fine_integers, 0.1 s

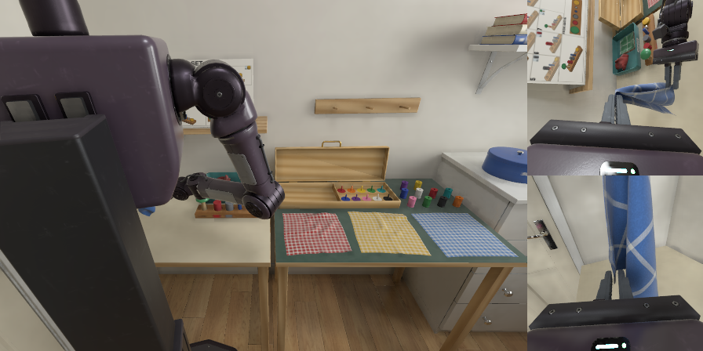R 432 106 990, 42 88 -23, 90 -44 -5, 10. L 481 147 1217, 47 -63 -62, -63 26 -74, 2. Base. Camera -431 -200 1482, 86 -19 -48, -23 -97 -2
43163,10562,98959,-17514,-10411,-13369,1046,48136,14700,121714,-13023,23885,-13080,186,0,0,0

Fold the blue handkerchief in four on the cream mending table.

43199,10592,98884,-17526,-10414,-13356,45,48134,14703,121718,-13022,23887,-13077,437,5,13,-2
